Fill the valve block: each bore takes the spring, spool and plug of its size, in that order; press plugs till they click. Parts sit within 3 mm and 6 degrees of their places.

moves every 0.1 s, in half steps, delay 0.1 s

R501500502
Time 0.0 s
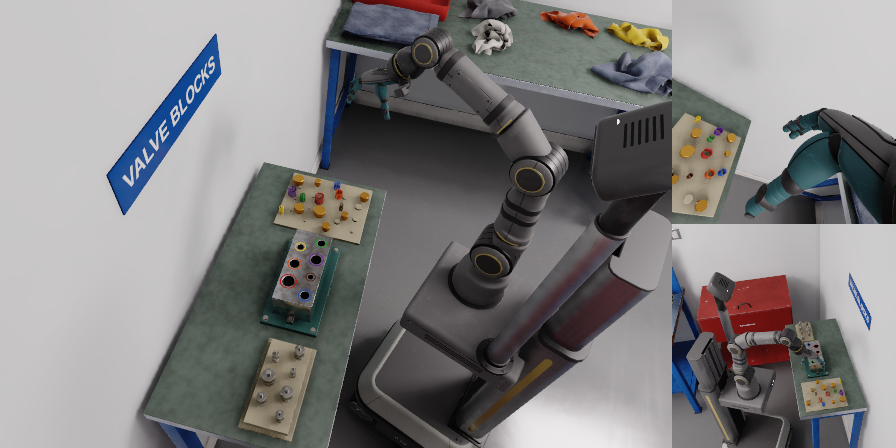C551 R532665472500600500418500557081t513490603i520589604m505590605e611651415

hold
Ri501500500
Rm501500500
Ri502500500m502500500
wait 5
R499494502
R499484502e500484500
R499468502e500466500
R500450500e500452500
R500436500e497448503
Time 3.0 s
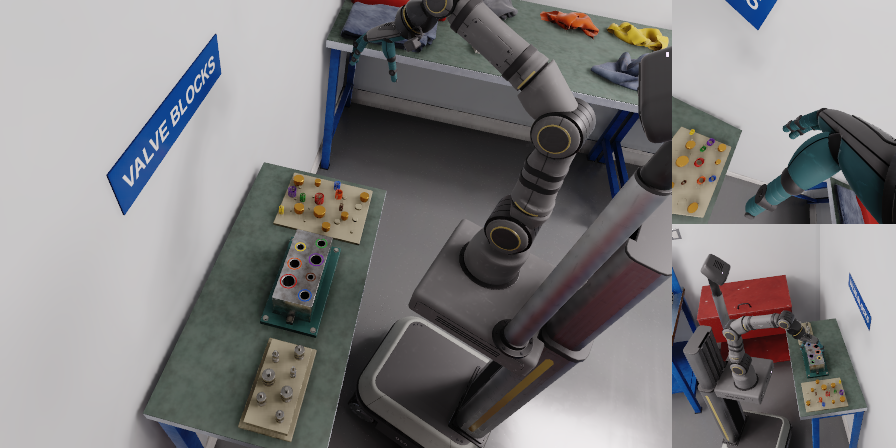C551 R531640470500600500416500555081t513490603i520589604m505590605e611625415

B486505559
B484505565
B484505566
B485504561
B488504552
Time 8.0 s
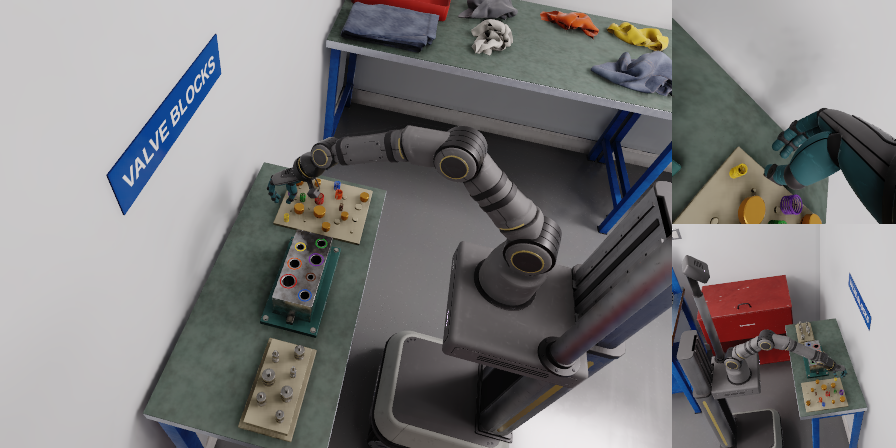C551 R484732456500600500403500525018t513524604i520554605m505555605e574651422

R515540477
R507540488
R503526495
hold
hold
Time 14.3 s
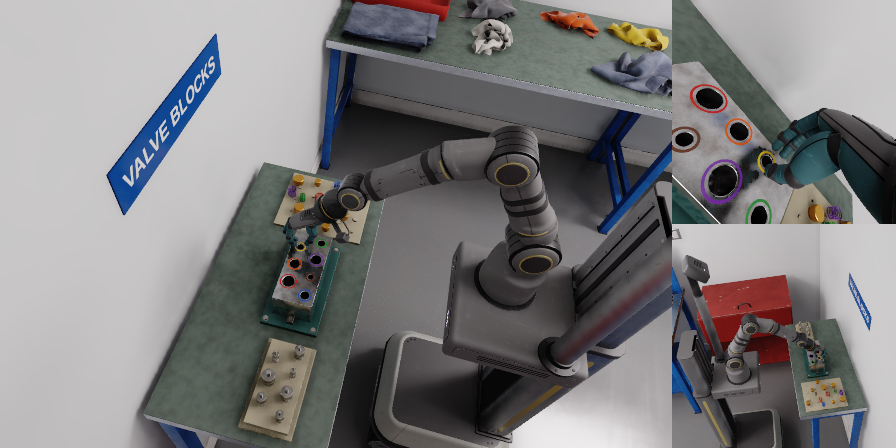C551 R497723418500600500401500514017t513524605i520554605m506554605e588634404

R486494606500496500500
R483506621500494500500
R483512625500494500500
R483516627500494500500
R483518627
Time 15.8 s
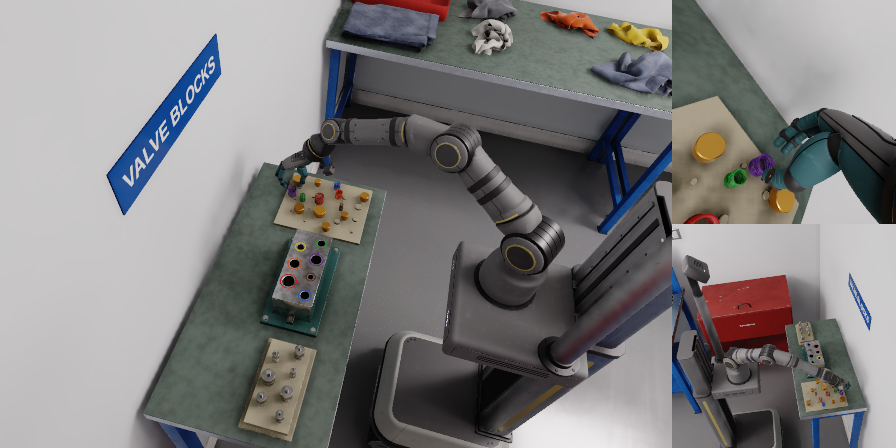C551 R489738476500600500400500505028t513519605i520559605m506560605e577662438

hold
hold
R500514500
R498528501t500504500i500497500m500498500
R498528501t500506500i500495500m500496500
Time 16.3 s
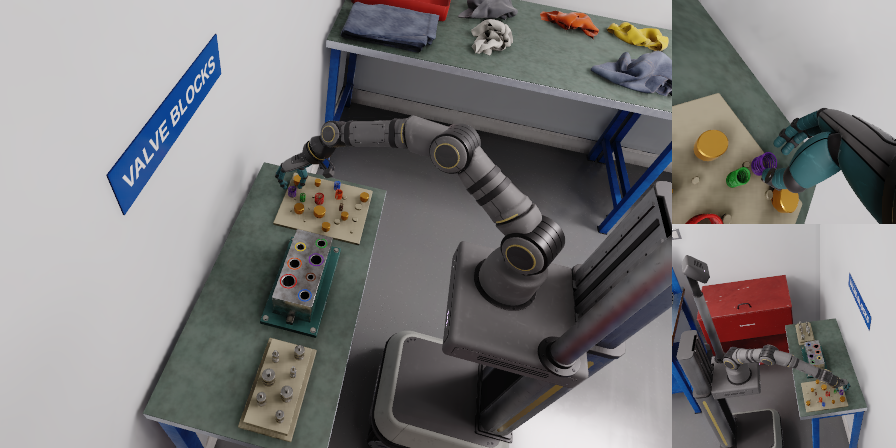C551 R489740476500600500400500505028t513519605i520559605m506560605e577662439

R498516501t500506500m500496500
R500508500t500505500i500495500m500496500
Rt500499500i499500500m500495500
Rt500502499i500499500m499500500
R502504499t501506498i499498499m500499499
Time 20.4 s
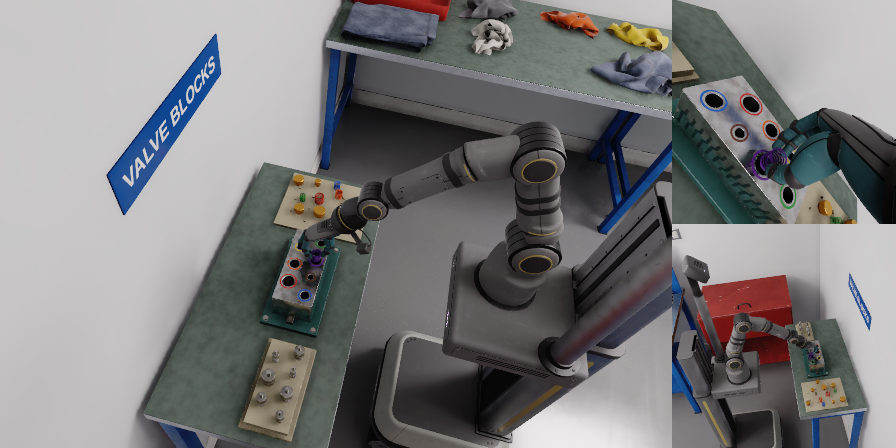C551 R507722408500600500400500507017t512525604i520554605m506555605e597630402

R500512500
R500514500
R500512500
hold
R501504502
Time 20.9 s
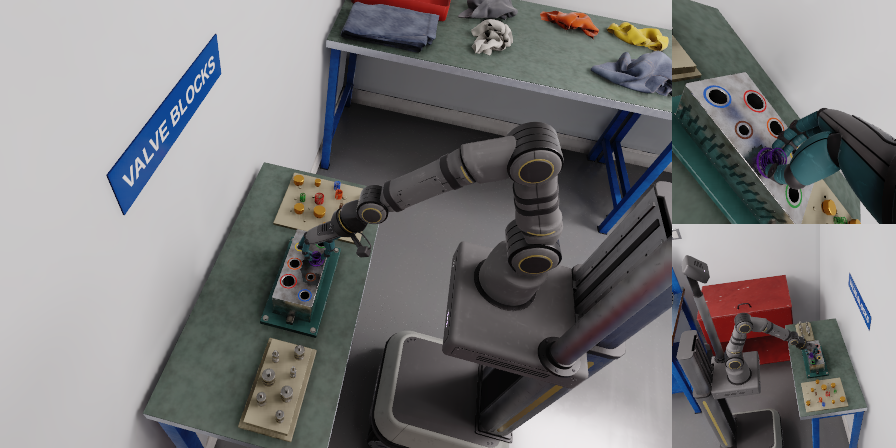C551 R507725408500600500400500507017t512525604i520554605m506555605e596630402

R501502502
R501502502t501505499i500497500m500498500
Rt500501500i500499500m500499500
Rt500499500i500501500m500501500
Rt500498500i500502500m500502500
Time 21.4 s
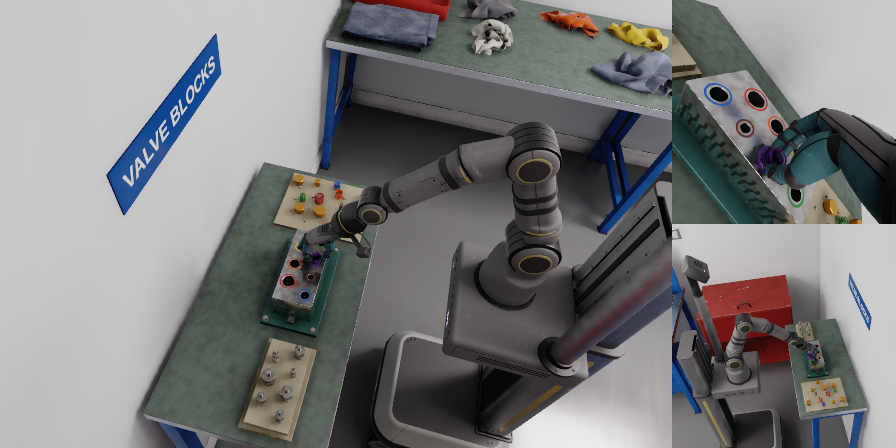C551 R507726408500600500400500507018t512525604i520555606m506556605e595630403

Rt500498500i500503500m500503500
Rt500498500
Rt500497500
hold
Ri500501500
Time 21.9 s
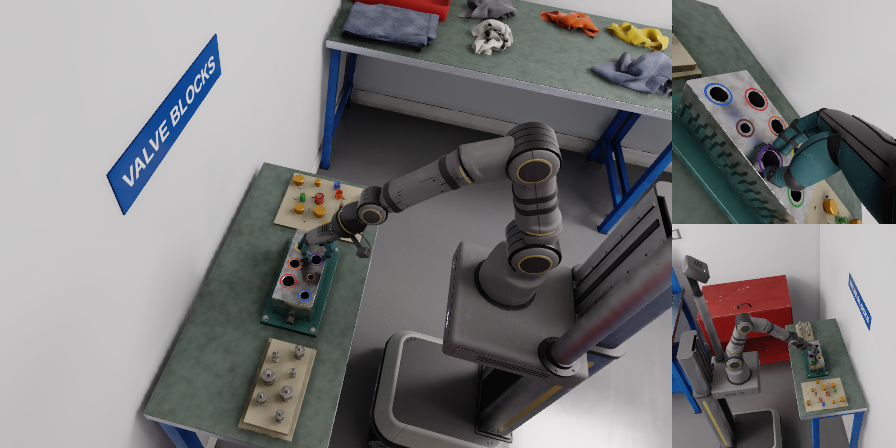C551 R507726408500600500400500507024t512522605i520558606m506559605e595630403

hold
hold
hold
R499480504
R497460513t501503500i500497500m500498500
R491456544500502500500t501504500m500499500
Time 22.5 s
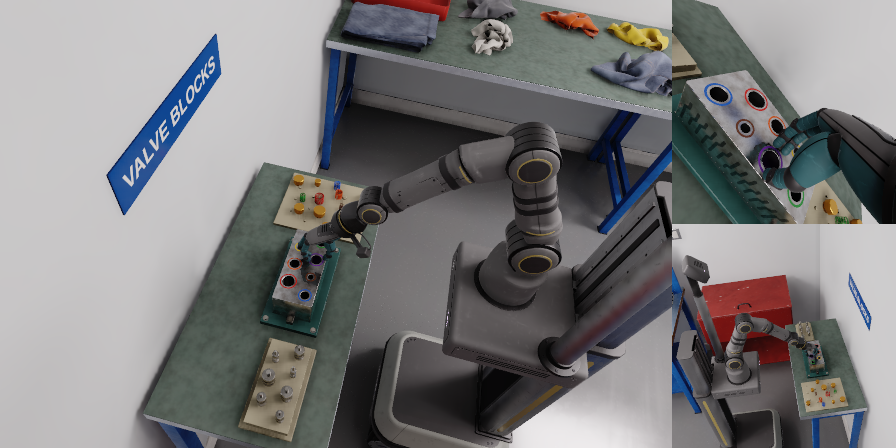C551 R507725408500600500400500507026t512520604i520559606m506559605e596630402

R486466578498504501500t501508498i499495499m500497499
R481486613t500501500i499498500m500499500
R478500631500506500500i499500500m500499500
R476510637500506500500i500501500
R476514639500506500500
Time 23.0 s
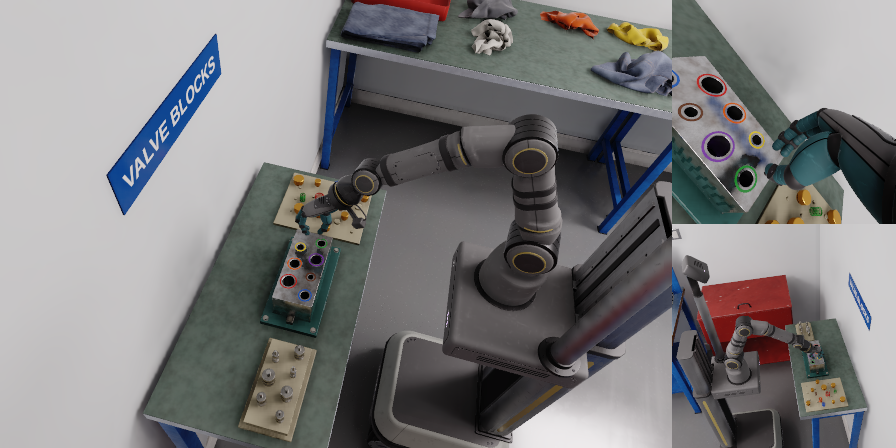C551 R504719425500600500400500509019t513524604i520555605m506557605e595631409

R478516639500506500500
R478518639
R478524637501506502500
R478532632501506502500
R482554609
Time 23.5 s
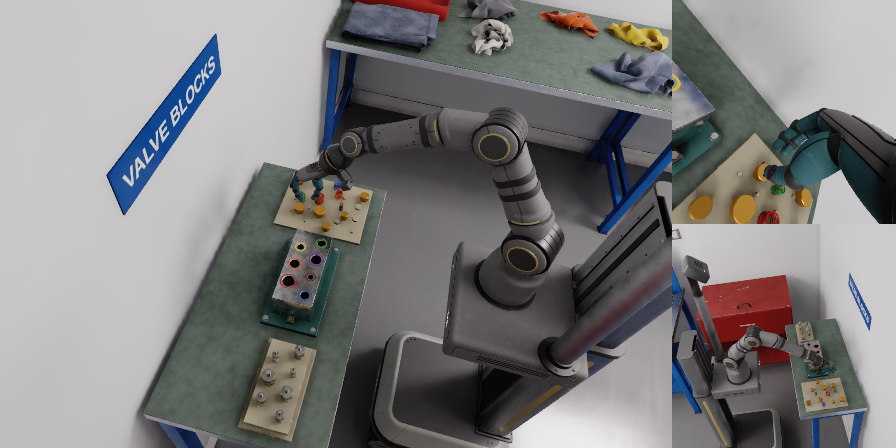C551 R499723455500600499401501513020t513523604i520555605m506556605e588640424

R488572578
R493576543
R497564519
R499540504
R500518500500502500500
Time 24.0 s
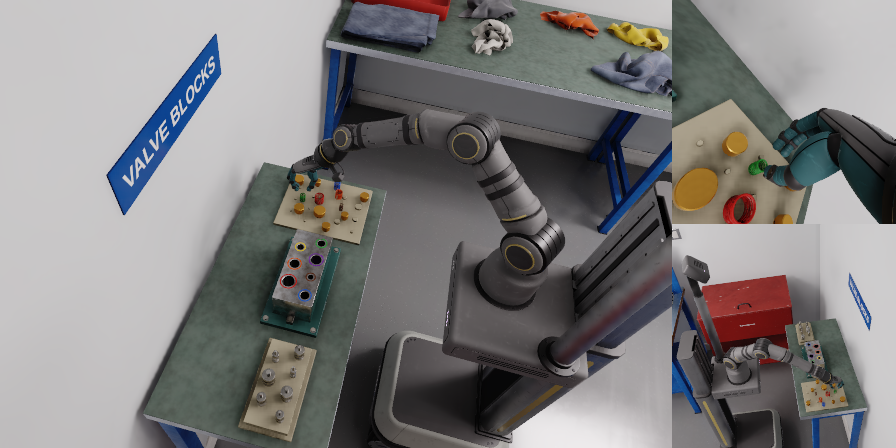C551 R497736471500600499401500515020t513523604i520555605m506556605e582652435

hold
hold
hold
hold
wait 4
R502514499
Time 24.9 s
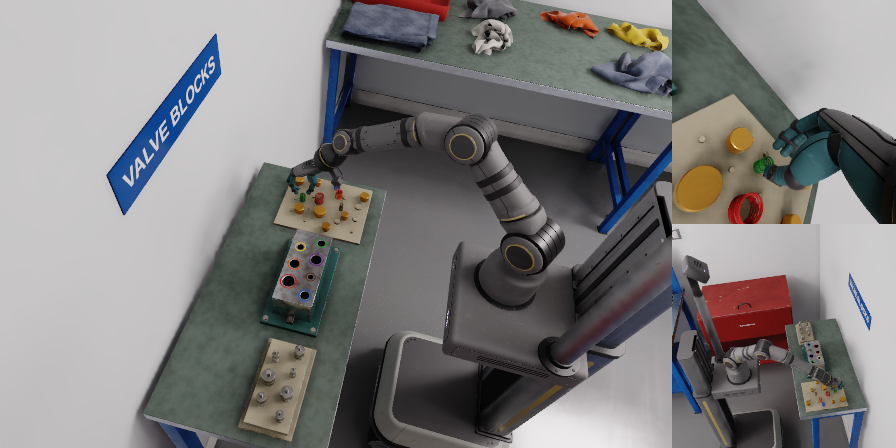C551 R497739471500600499401500516020t513523604i520555605m506556605e582653436

R502528499t500503500i500498500m500498500
R500528500t500505500i500496500m500496500
R500516500i500496500m500496500
R500506500t500505500i500496500m500496500
R500504500t500504500i500496500m500496500
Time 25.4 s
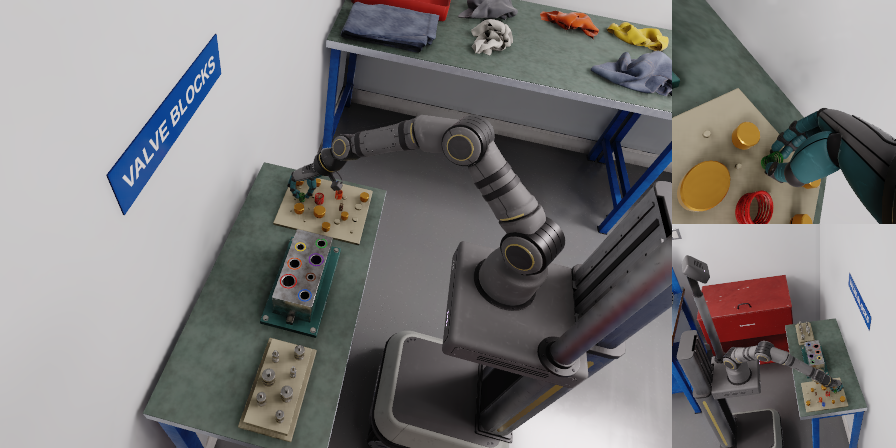C551 R497743471500600499401500516013t513527605i520552605m506553605e581655437

Rt500499500i500497500m500500501
R500504500t500504498i500499499m500499499
Rt501508497i499498499m499497498
Rt501510497i499498499
R501496502t501507498
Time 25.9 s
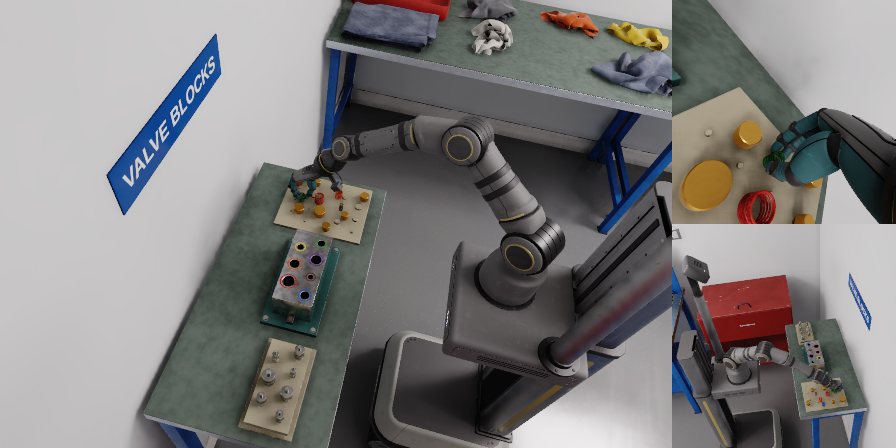C551 R497743471500600499401500516010t513529604i520551605m505552605e581655437

R500490500m500497499
R500474500i500497499
R502454493t500506499
R509438471
R514428444
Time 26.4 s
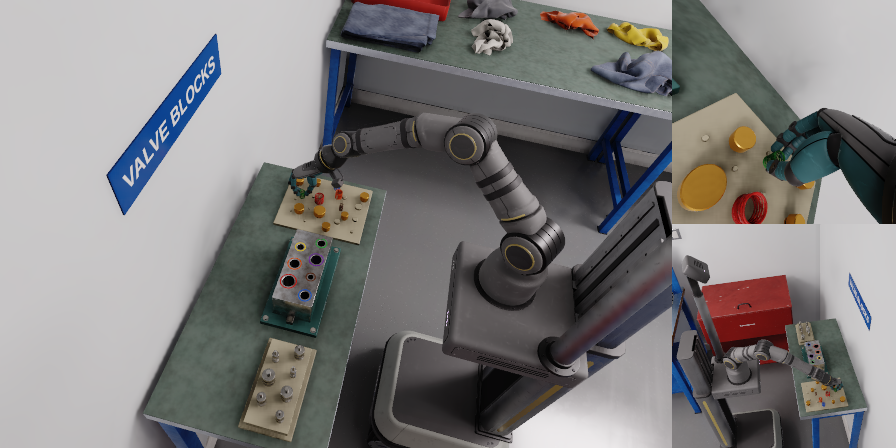C551 R497738470500600500401500516010t513529604i520551605m505552605e582653436

R521430419500498500500
R523434404
R528440397t500507498i499497499
R527444393t500508497i499496499m500496499
R528446393t500509496m500495498
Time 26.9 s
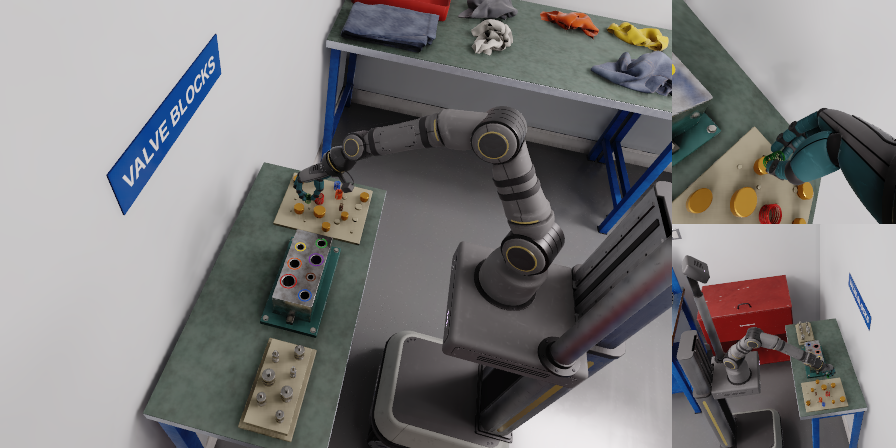C551 R502724452500600500401500515010t513529605i520551605m505552605e589639424

R528448393499498498500t501509497
R530454390t501509497i499494498m500494498
R528464391
R525494404
R519524426
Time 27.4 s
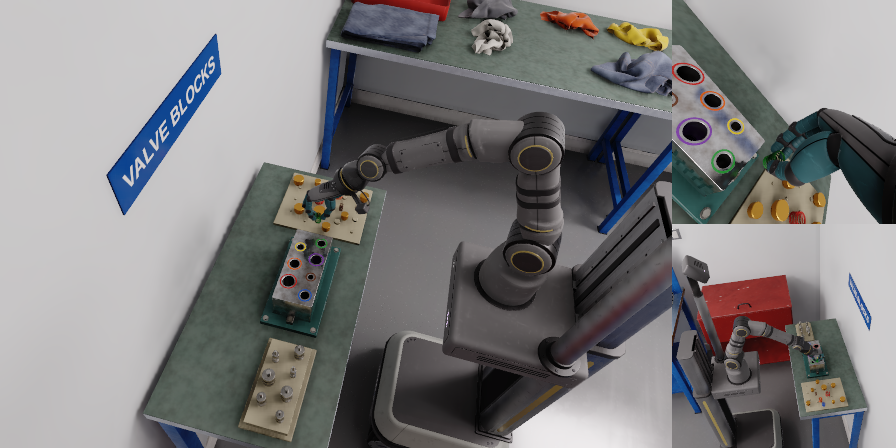C551 R508714428500600500401500515009t513530604i520550605m505552605e599630409

R511544458
R505548480
R501534496
hold
hold
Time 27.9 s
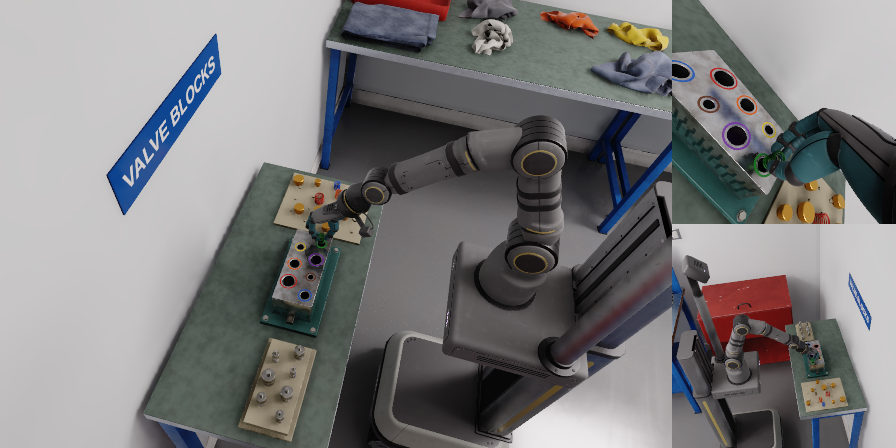C551 R510722420500600500401500514009t513529604i520550605m505552605e599629406

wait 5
R499500502
hold
hold
hold
R501500502
R502504501
R502506499
R500510500
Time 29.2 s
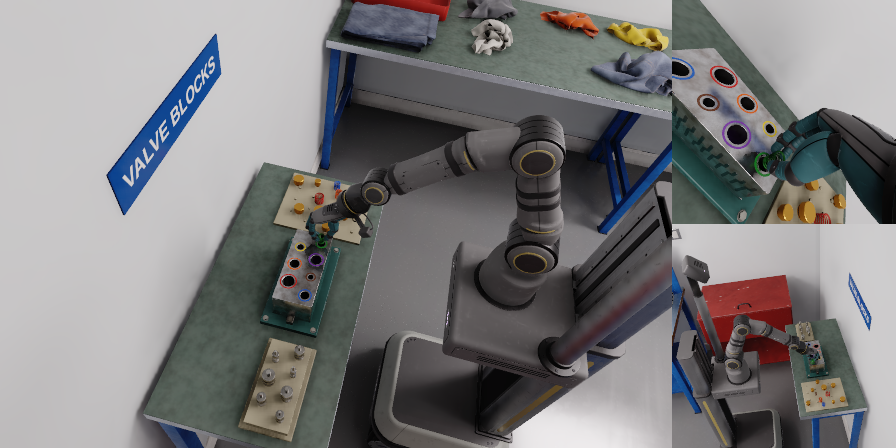C551 R510723420500600500401500514009t513529604i520550605m505552605e598629406

R500512500
R501514502
R501512502
R501508502
R500504500
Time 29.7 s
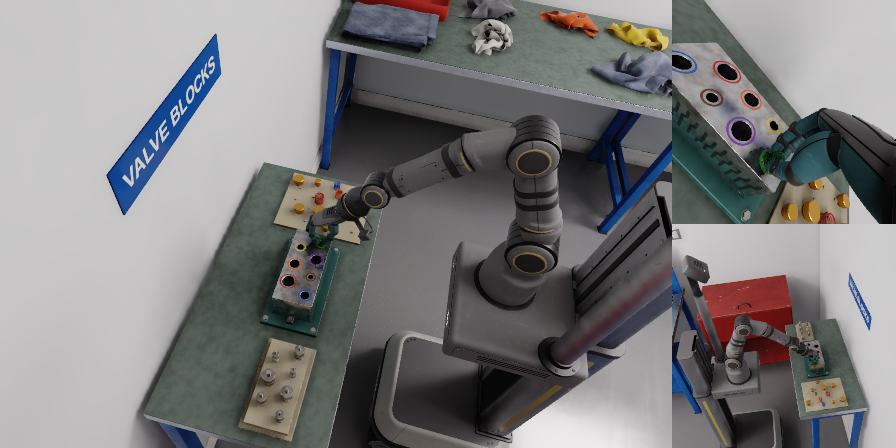C551 R510725420500600500401500514009t513529604i520550605m505552605e597630407

R500502500
R500502500t500505499i500498500m500497499
Rt500499500i500499500m500499500
Ri500501500m500501500
Rt500499500i500502500m500502500
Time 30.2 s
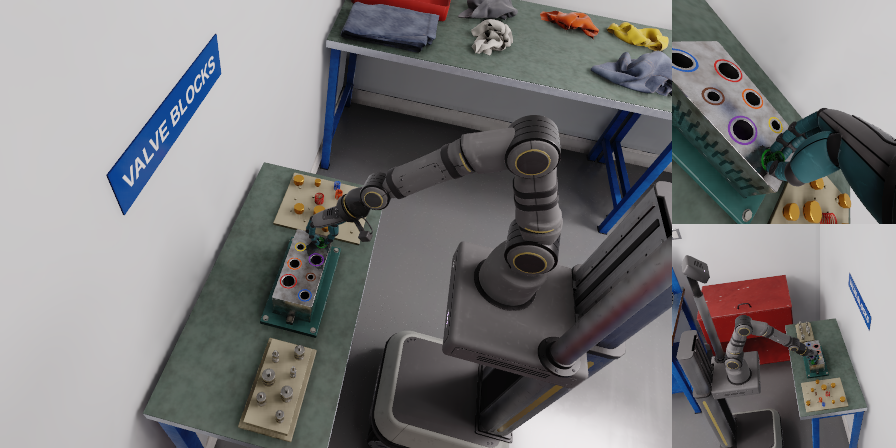C551 R510726420500600500401500514011t513528604i520550605m505552605e597630407

Rt500499500i500503500m500503500
Rt500498500i500503500m500503500
hold
Rt500498500m500501500
Rt500498500i500501500
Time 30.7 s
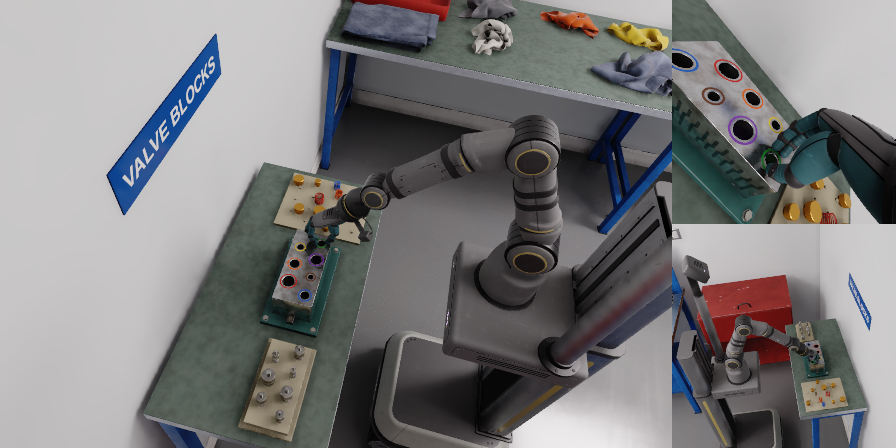C551 R510726420500600500401500514017t512526604i520554605m505555605e597630407

hold
Ri500501500
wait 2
R500482506
R502468514t500497500i500503500m500502500
R508464543t500496500m500503500
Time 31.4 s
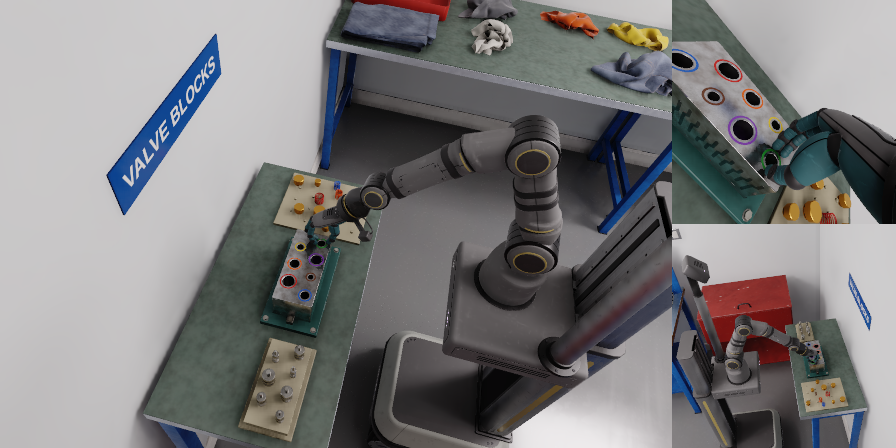C551 R510725420500600500401500514019t512524604i520555605m505556605e597630407

R516476572
R521492600
R523504614
R525512620
R527516619
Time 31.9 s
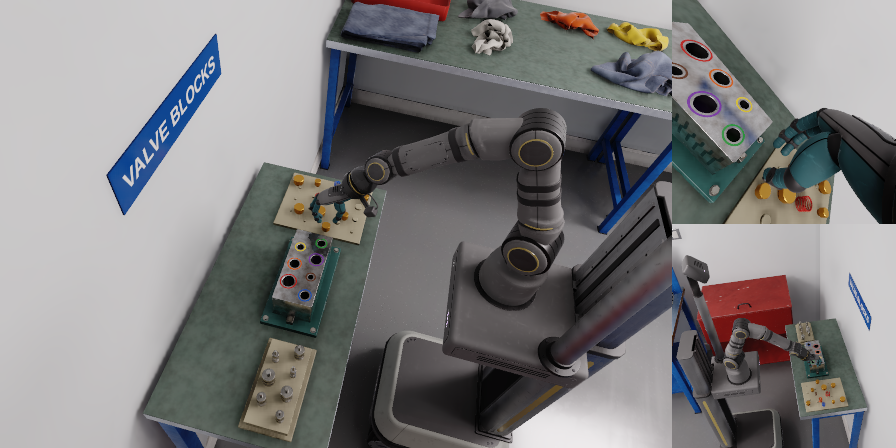C551 R514721436500600500401501514025t512521604i520558605m505558605e600630413

R527518619
R527520619
R526524617
R525530613
R520546596
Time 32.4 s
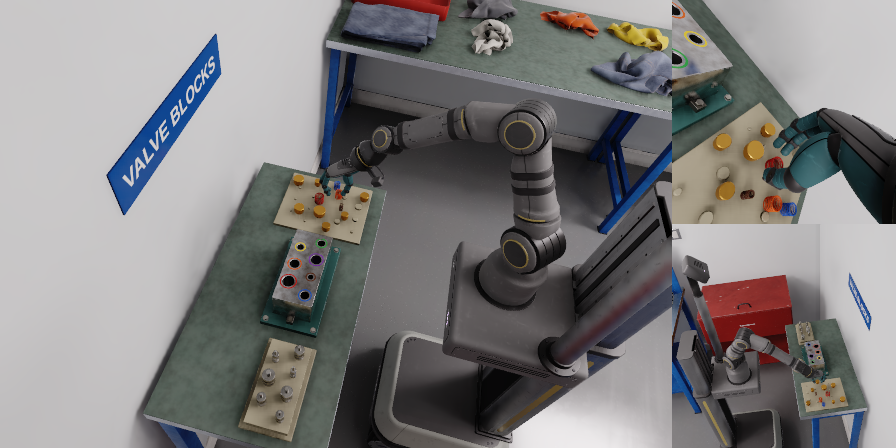C551 R519725462500600499401500514025t512521604i520558605m505558606e601635427

R515560570
R509562541
R503554518
R501534504
hold
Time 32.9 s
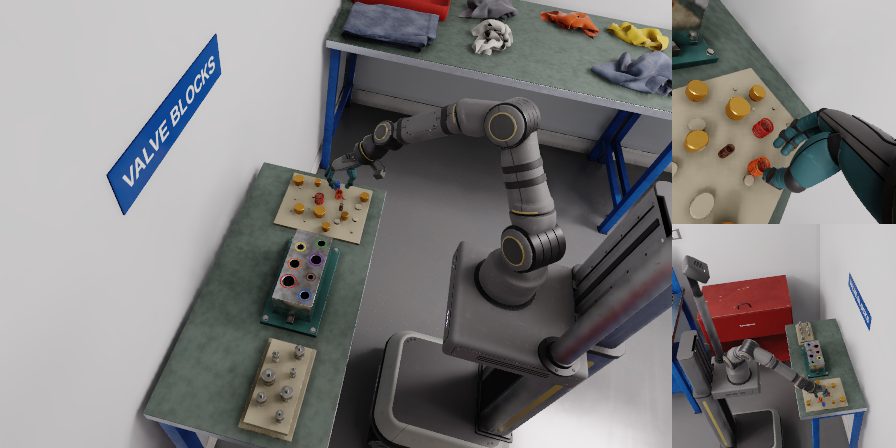C551 R522737476500600499401501514025t512521604i520558605m505558606e600643439

R500504500
hold
hold
R498516501
R498528501t501503500i500497500m500497500
R498528501t501505500i500495500m500494500
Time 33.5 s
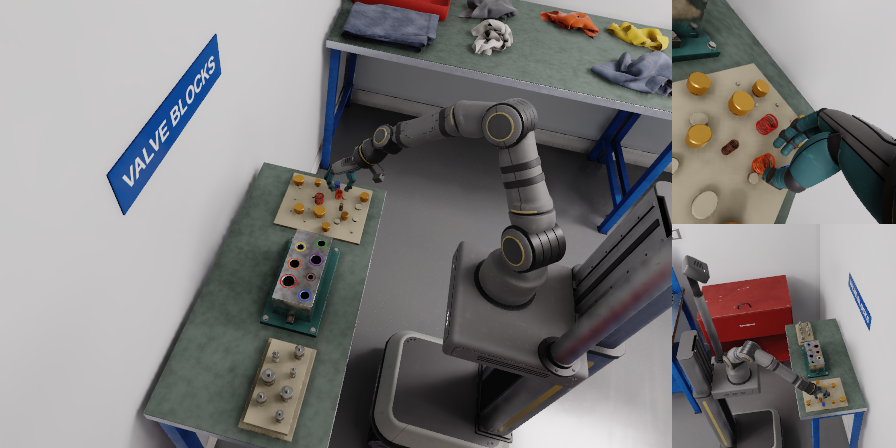C551 R522739476500600500401500514025t512521604i520558605m505558606e599644440

R500516500i500495500
R500506500t500504500i500495500m500494500
R500504500t500499500i500495500m500494500
R500504500t500501499i500499499m500499499
R500504500t500506498i499498499m500498498
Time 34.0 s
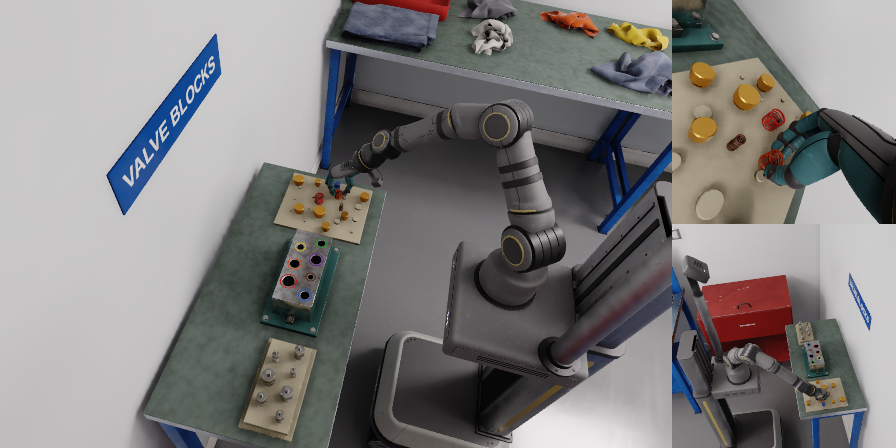C551 R522743476500600500401500514016t513524605i520553606m506552606e599646442

Rt501512497i499497499m500498498
Ri499496499m500496498
R500498500i499495499
R498492501
R497472497i499495498
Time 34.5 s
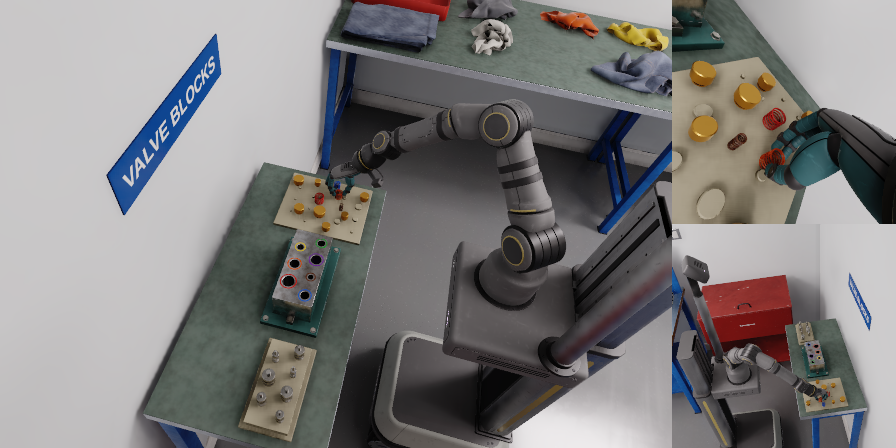C551 R522743476500600500401500514015t513525604i520553605m506552605e599647442

R495450489
R485436461
R473434431
R461440403
R455446388
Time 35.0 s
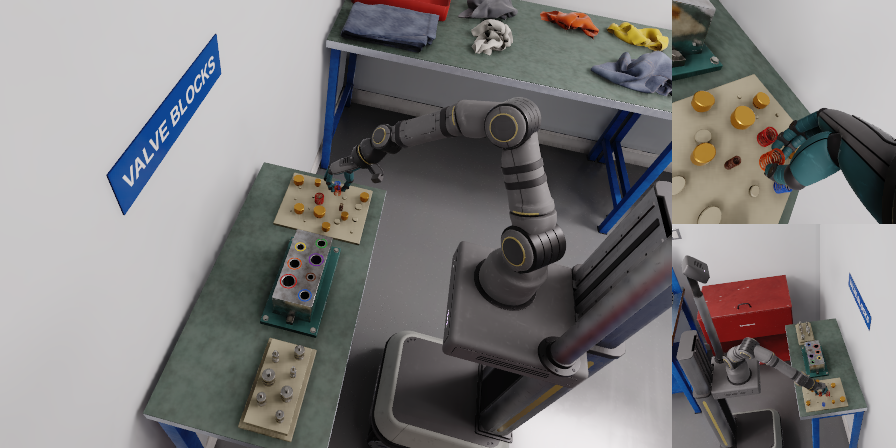C551 R520734470500600500401500514015t513525604i520552605m506552605e599640435

R453452380
R454454378
R453454376
R452454378
R451454376
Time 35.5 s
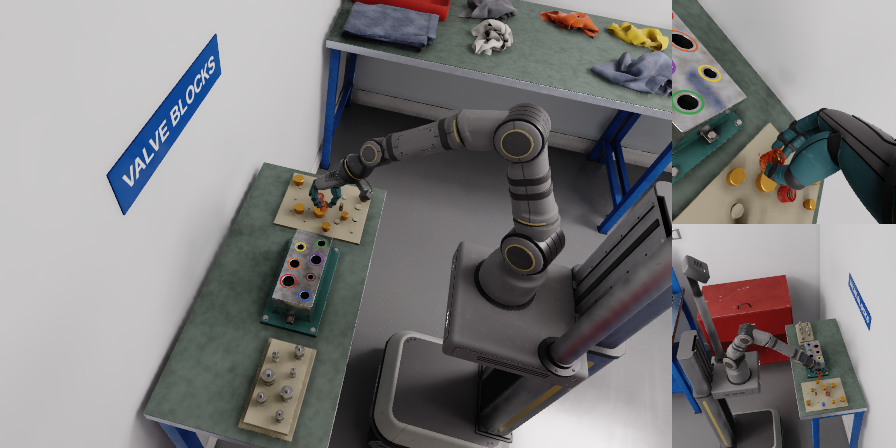C551 R510723445500600500401500514015t513525604i520552605m506552605e596633418

R451456376
R451464375
R451474376
R455498388
R461522405
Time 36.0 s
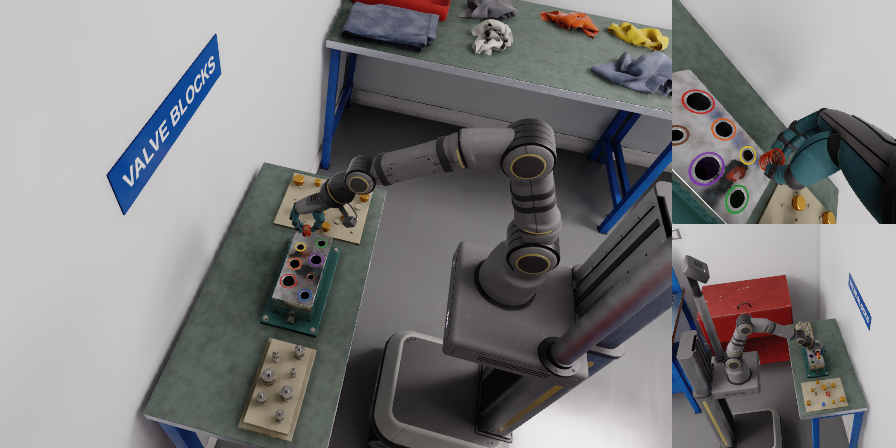C551 R500714418500600500401500514015t513525604i520552605m506552605e594631404

R475542438
R488550470
R497536490
hold
hold
